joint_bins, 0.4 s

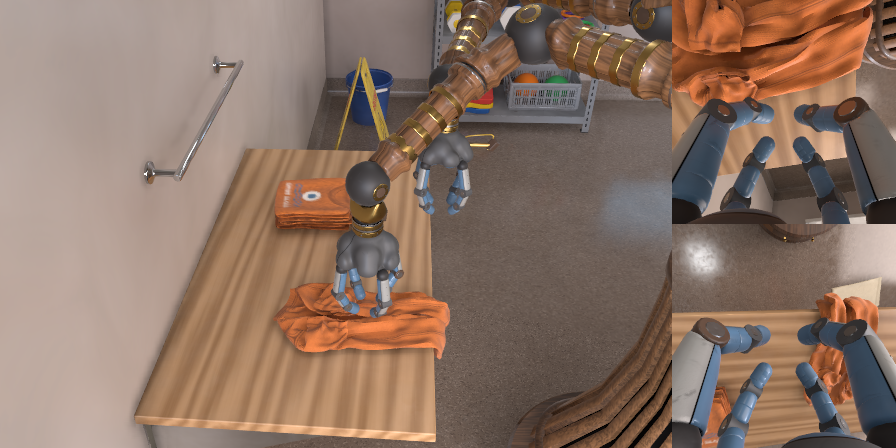R joints 62 86 -111 129 76 -69 26, 503 -214 196, 0 14 -99, 72 68 10, 50, tips 0 -35 179, 35 0 179, 0 35 179, -35 0 179. L joints -57 93 120 96 -89 -60 -8, 667 75 142, 0 0 -100, -86 -51 0, 40, tips 0 30 179, 29 0 179, 0 -30 179, -30 0 179. Torso joints 455. Base. Camera 642 1136 1080, 6 -82 -57, -100 -6 -3

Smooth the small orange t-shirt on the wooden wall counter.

128 128 128 128 128 128 128 65 128 128 128 128 128 128 128 128 128 128 128 128 138 126 125 116 123 124 175 52 128 128 128 128 128 128 128 128 128 128 128 128 128 128 128 128
